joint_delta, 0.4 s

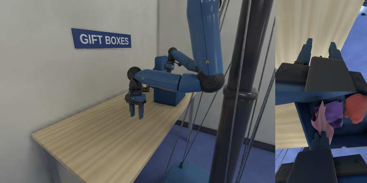R joints 26 -8 123 9 -112 -24, 368 -322 224, 12 10 -99, 3 -100 -9, 4. L joints 8 -21 118 0 -98 -97, 304 248 136, 0 0 -100, -100 -3 0, 44. Torso joints 841. Base. Camera -65 743 471, 56 -77 -31, -82 -57 -4

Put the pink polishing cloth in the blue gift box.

R528526414563499492502 B500500500
